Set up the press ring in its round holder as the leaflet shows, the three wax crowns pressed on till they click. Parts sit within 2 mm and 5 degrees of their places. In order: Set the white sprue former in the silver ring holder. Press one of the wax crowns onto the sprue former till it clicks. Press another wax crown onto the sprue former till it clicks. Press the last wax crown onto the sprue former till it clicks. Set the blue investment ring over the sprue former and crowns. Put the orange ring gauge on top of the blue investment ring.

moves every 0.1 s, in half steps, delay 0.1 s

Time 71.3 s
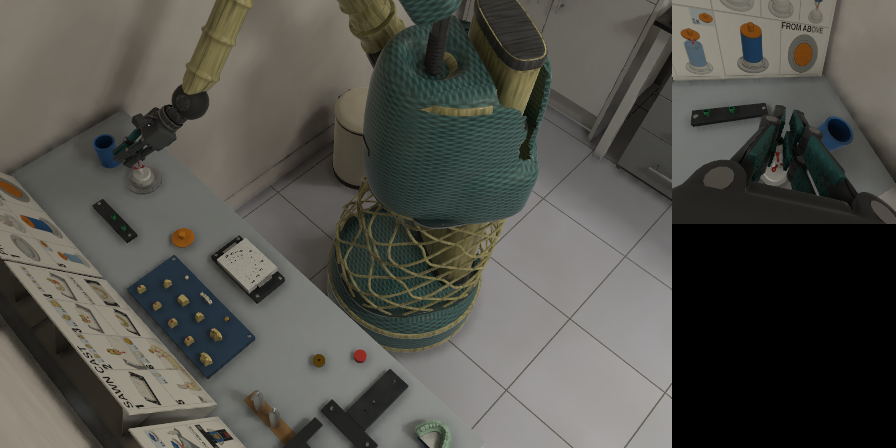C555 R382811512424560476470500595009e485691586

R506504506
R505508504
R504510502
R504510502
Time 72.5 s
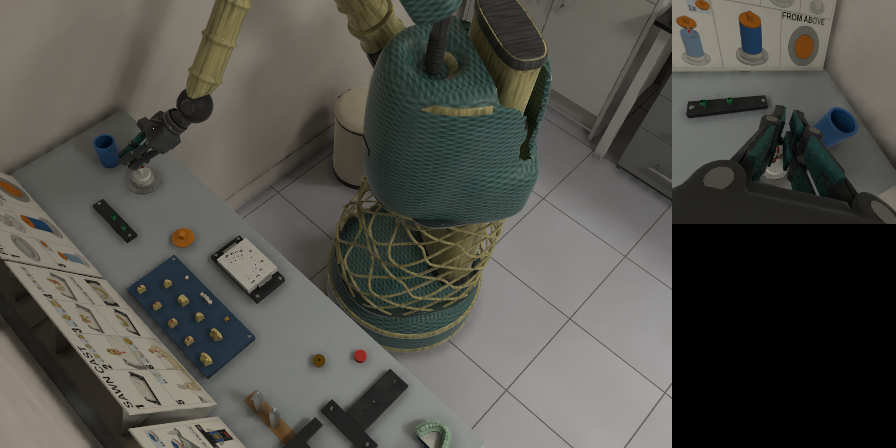C555 R383816514424560476470500596009e481693590

R500500500
hold
hold
hold
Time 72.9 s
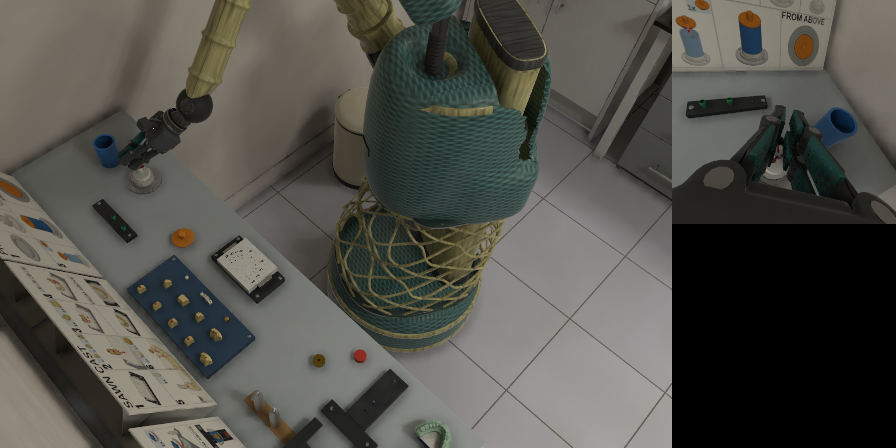C555 R383816514424560476470500595009e481693590

hold
hold
R502500499500500500508
hold
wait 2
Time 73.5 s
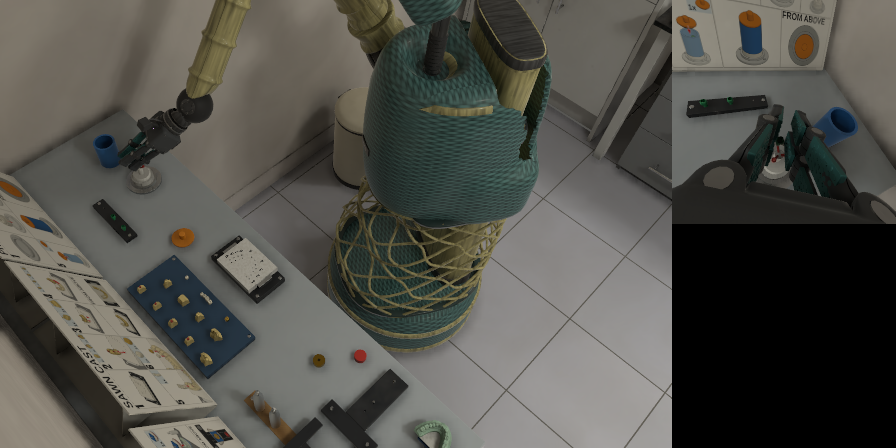C555 R383816514424560476470500595018e481693590

R500492500
R500480500
R499474494500496500500
R496478481500492500500
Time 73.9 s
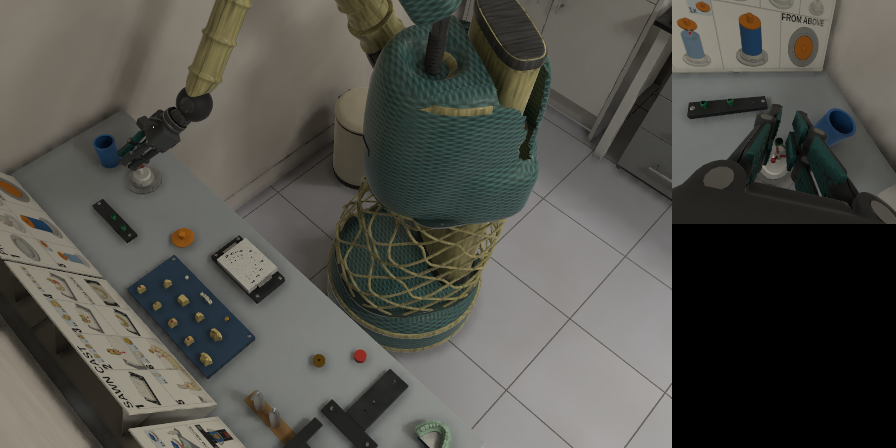C555 R383814514424560476470500595017e482692590

R490492464500488500505
R485508444500480500500
R480520428500474500510e450534497
R477526423500472500500
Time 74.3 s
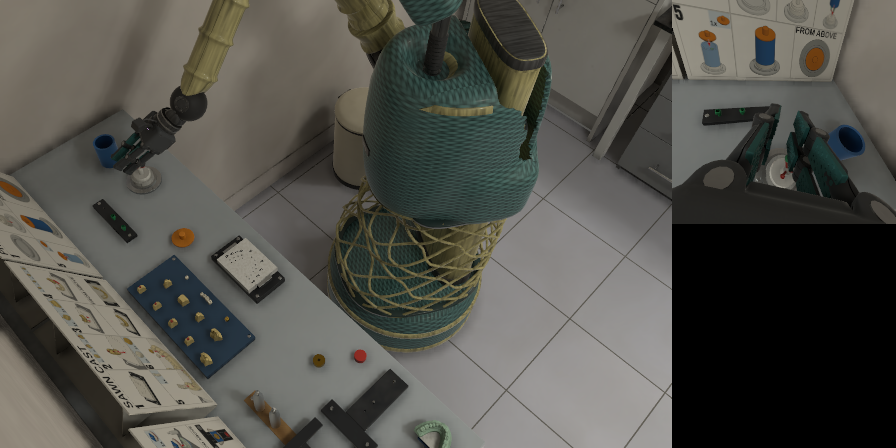C555 R382812508426561471463500593021e480693589

R480528423500472500503
R484530430498474501500
R487528447498478501500
R492524467498486501500
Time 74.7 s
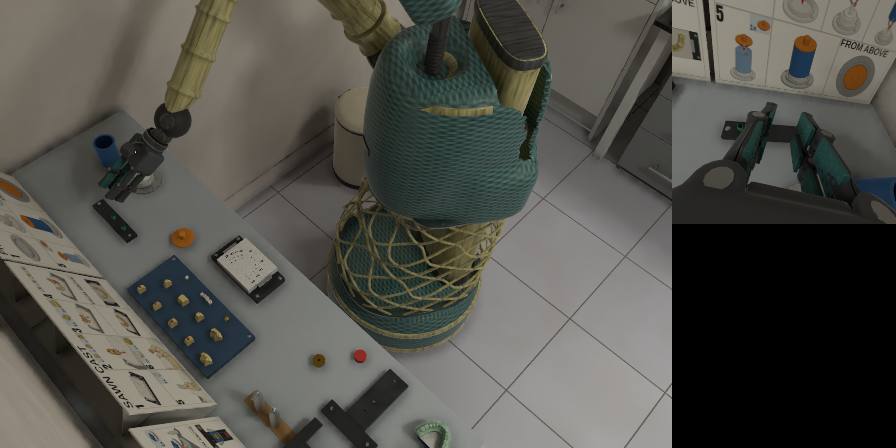C555 R377819490435561455443500582031e468703588

R495516484498494501500
hold
hold
hold
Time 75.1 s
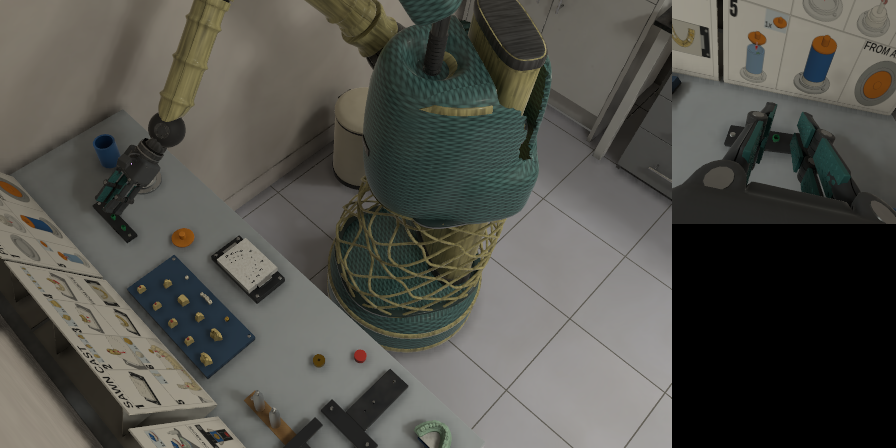C555 R375822485437561451438500579031e462708589

R502500499
hold
R499502498500500500494
R494508494
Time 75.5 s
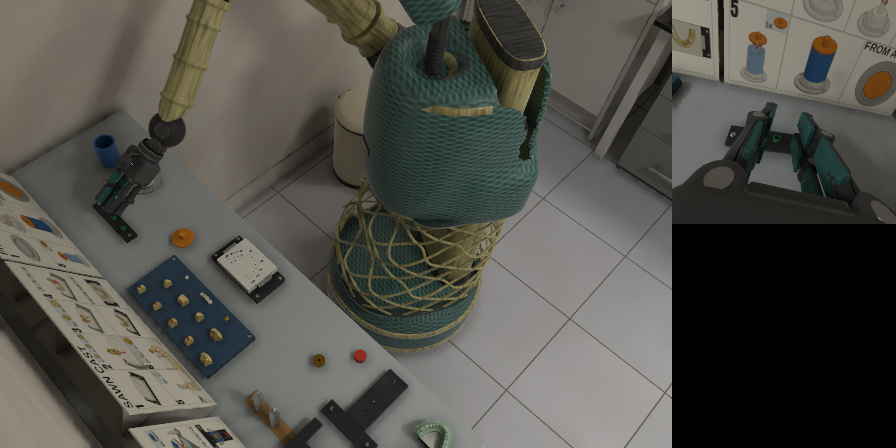C555 R375823485438560451438500579031e462708589

R490518487500498500496
R490524487
R492522491500500500500
R497518495
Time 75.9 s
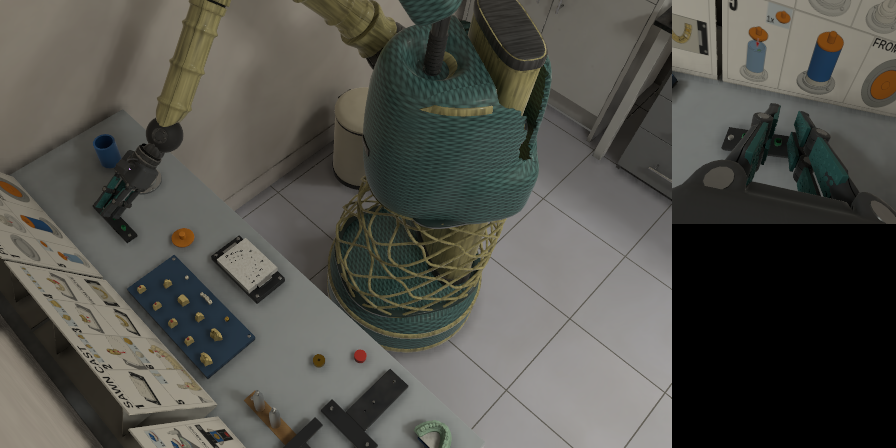C555 R374826483438561450437500578022e459711588

R501516497e492508495
Re498502497
hold
hold
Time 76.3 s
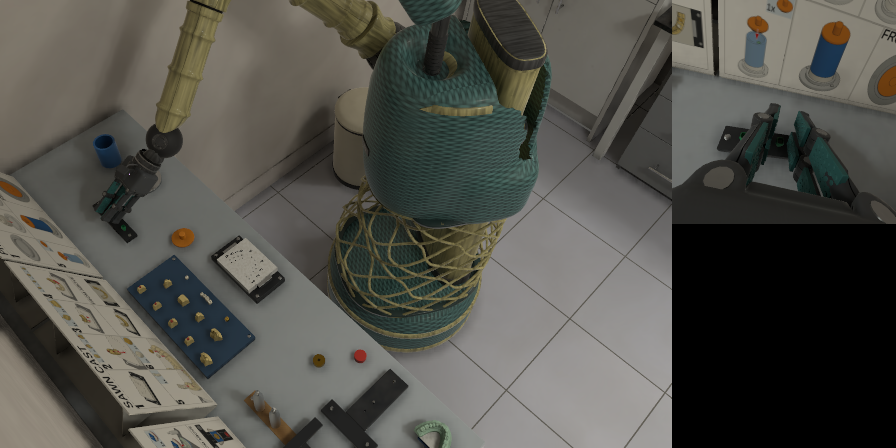C555 R373829482438561450438500578022e457713587

hold
R500500500500500500484
hold
hold
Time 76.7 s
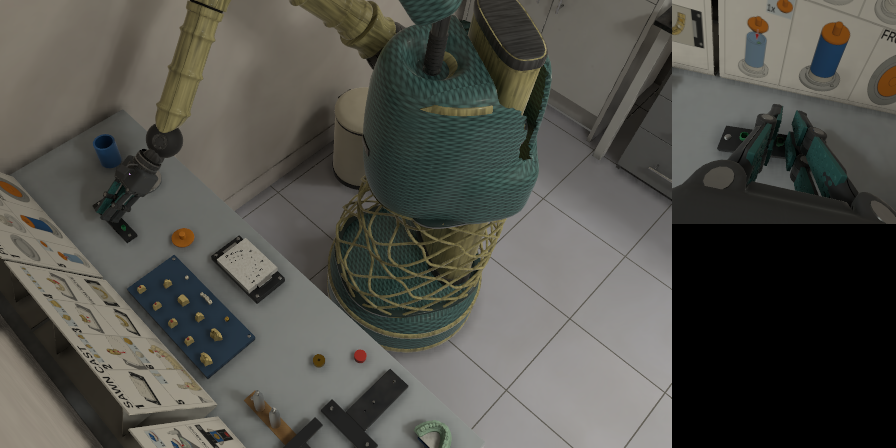C555 R373829482438560450438500578009e457713587

hold
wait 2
R502486499500500500504
R502470503
R507458519
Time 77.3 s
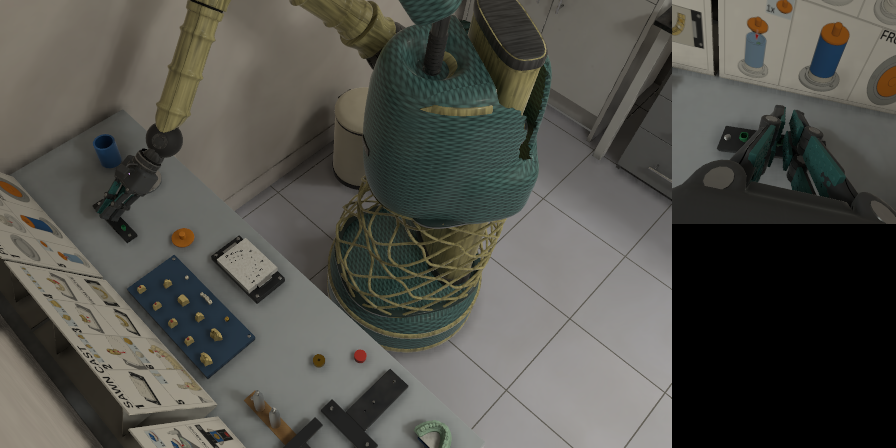C555 R373828482438560450438500578009e457713587

R512456539
R516458558
R523462570
R526464578
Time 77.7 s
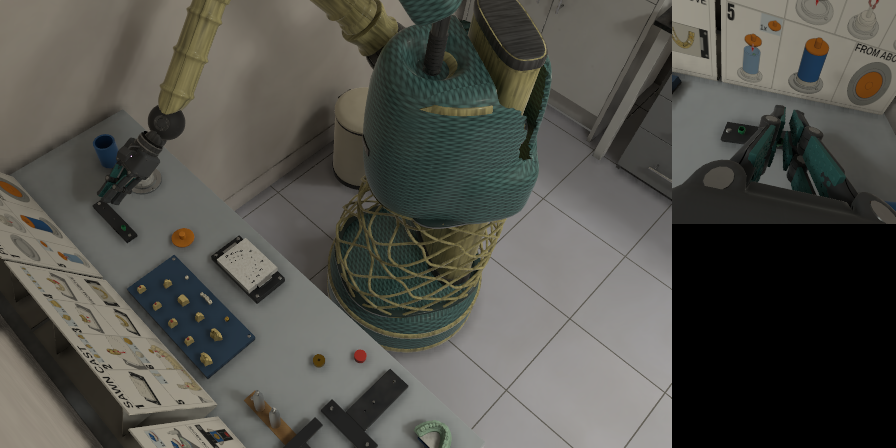C555 R375819491438560450438500578009e464706595

R526464582
R524470579e541470564
R519478568e537476555
R513492546
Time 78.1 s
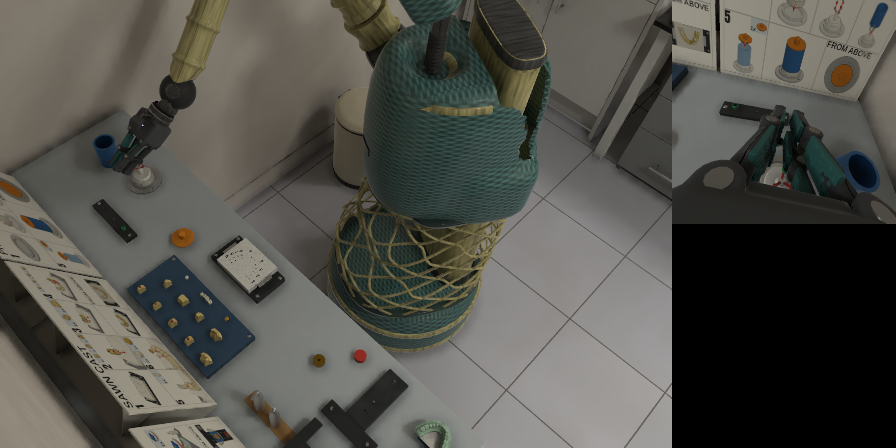C555 R381811508438560450438501578009e471699612

R507502528
R503504512
hold
hold
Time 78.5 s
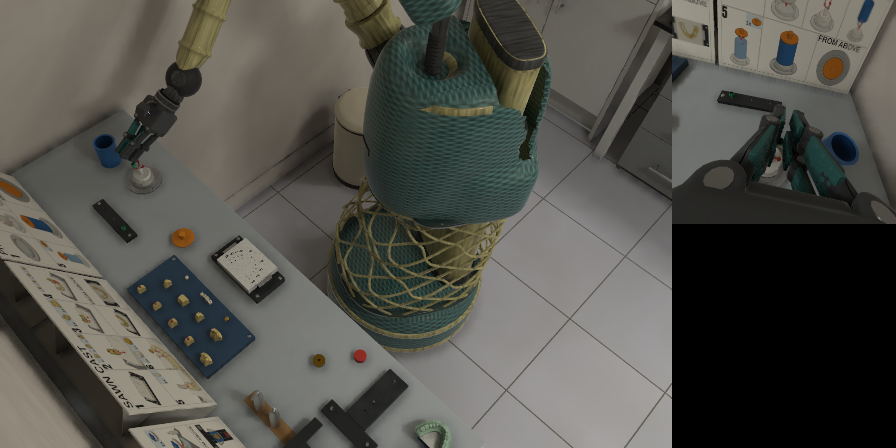C555 R383811515438560450438500578009e474698618

hold
R500500500
R502502503
R504502507
R504502511
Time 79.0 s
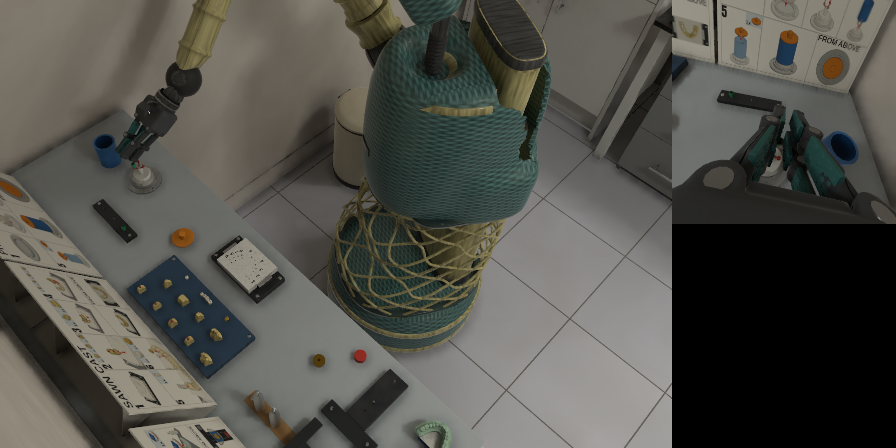C555 R383811516438561450438500578009e474698619

R504504511
R505504509
R503506505
R502508503
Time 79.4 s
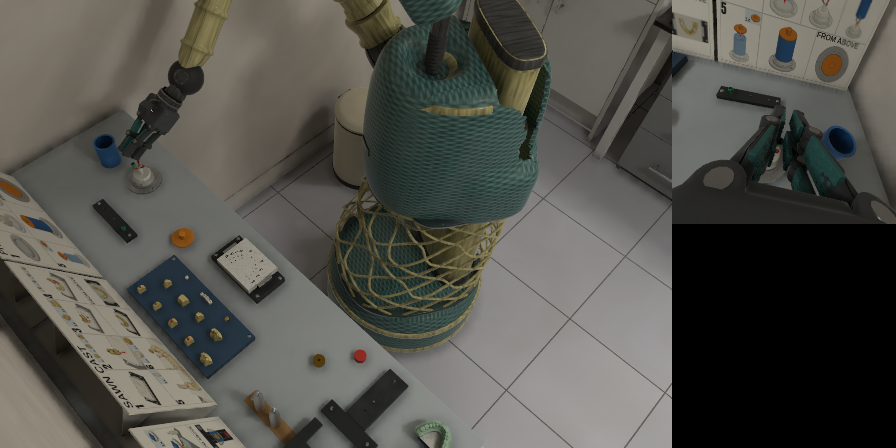C555 R384812518438560450438500578009e473699622

R502510503
R501510502
R501510502
R500510500
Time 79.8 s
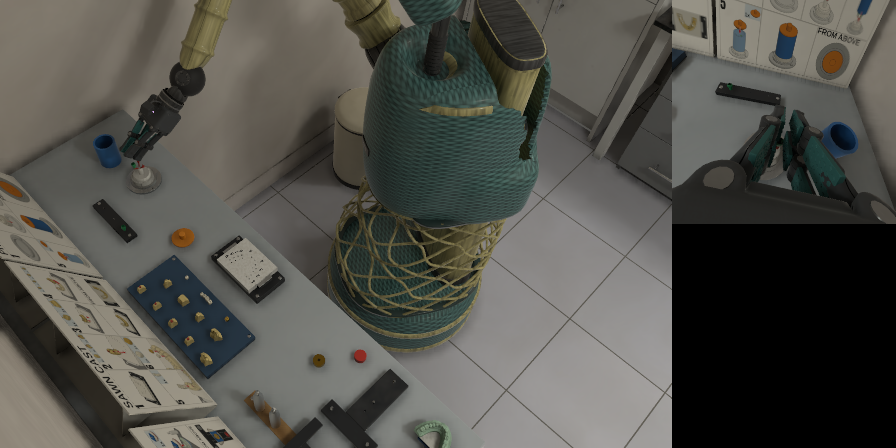C555 R384814519438561450438500578009e472700623

R500510500
R500514500
R500500500
hold
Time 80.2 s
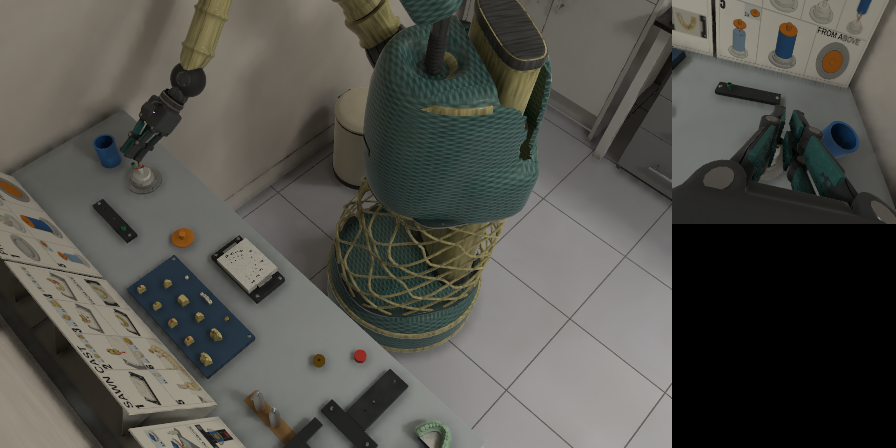C555 R385814519437560450438500578009e471701624

hold
R501500497
hold
hold
hold
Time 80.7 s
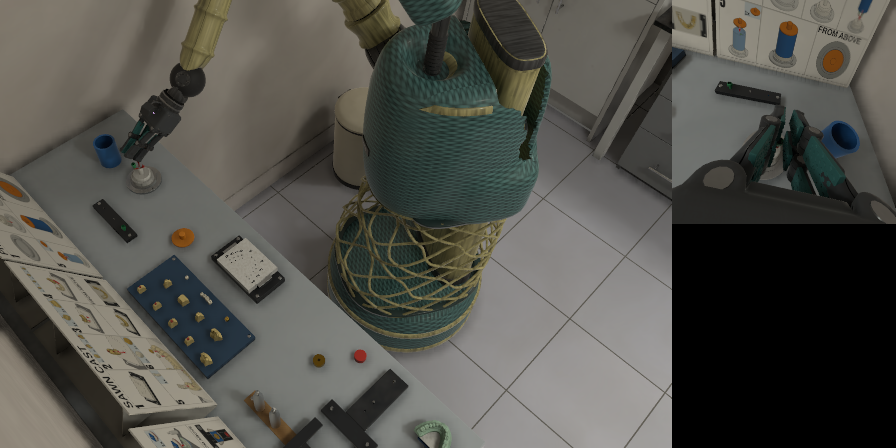C555 R384814519438561450438500578009e471701623

hold
R500498500
R500500500
R500504500
R500508500
R502508499
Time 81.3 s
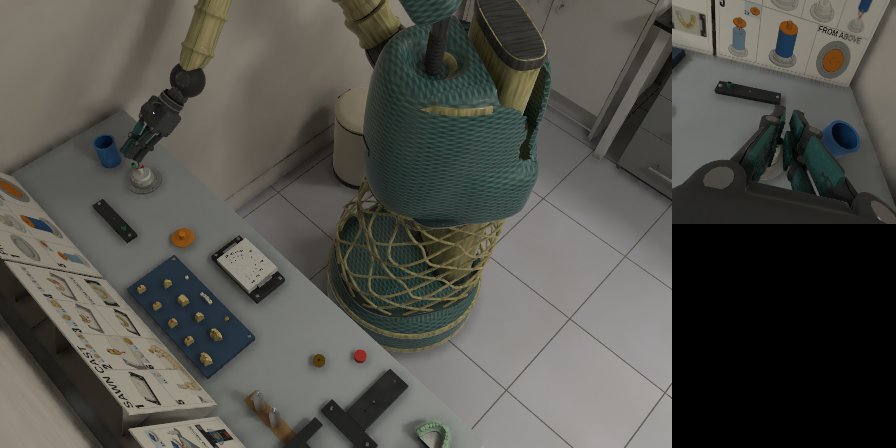C555 R384815519438561450438500578009e471701624

R502508499
R502510499
R502512499
R500500500
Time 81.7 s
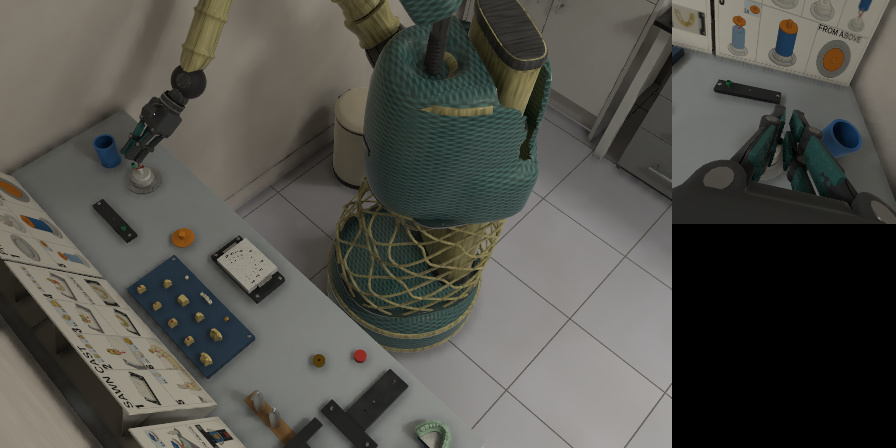C555 R385816519437560450438500578009e470702624

hold
hold
hold
hold
hold
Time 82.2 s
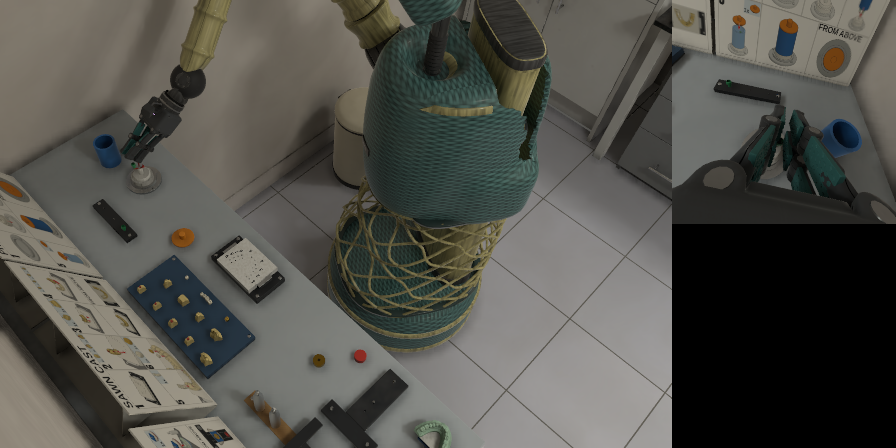C555 R384816519438561450438500578009e470702624

R502500499500500500510
R502500499500500500508
hold
hold
R499496498
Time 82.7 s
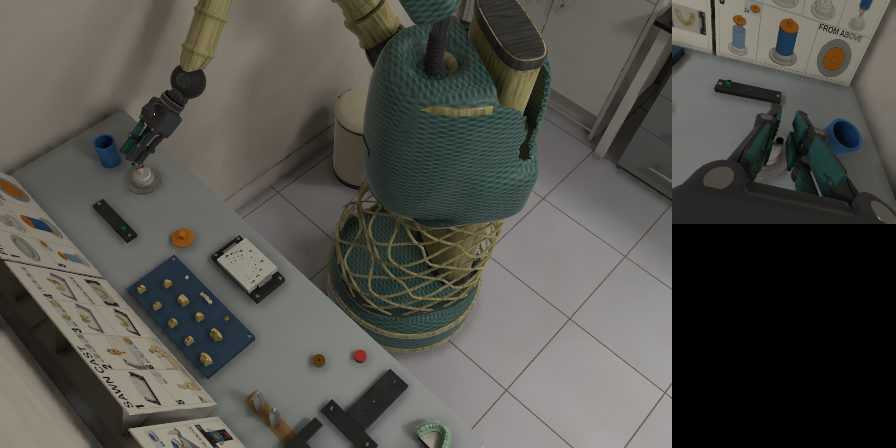C555 R385816519438561450438500578018e470702624

R499482498
R501468495500502500500
R501466483500508500500
R501474467500516500503
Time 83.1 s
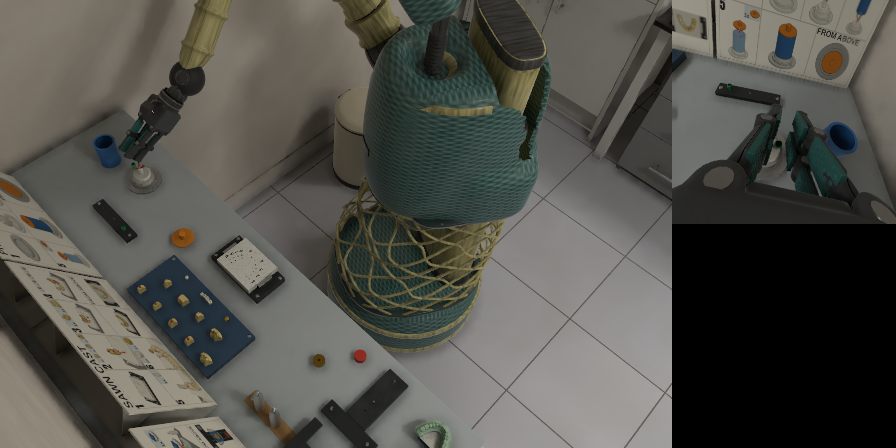C555 R385812519438560451438501579018e473699623

R500492449502524499500
R498506438503530501503
R498516431501532502500e532486343
R499520428500534500503e530500347
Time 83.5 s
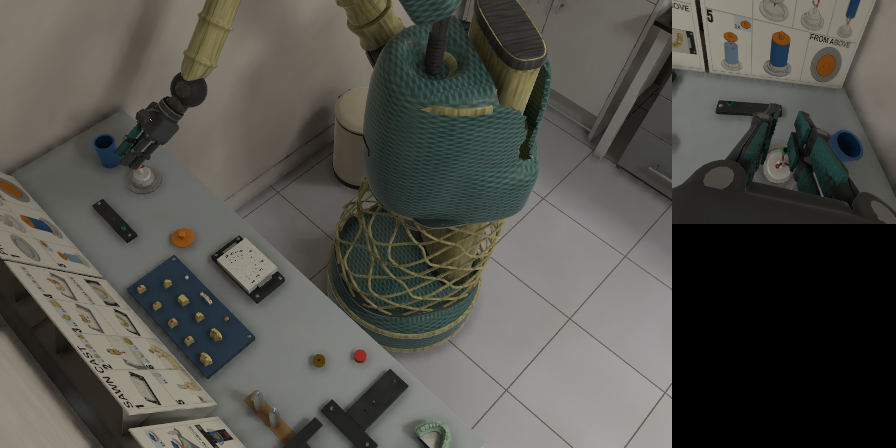C555 R384809510432561460449501586023e480693600

R500522430500536500500e534510350
R500524430500536500503e534520354
R501522427501534502500e505532392
R501524427501534502500e475544427
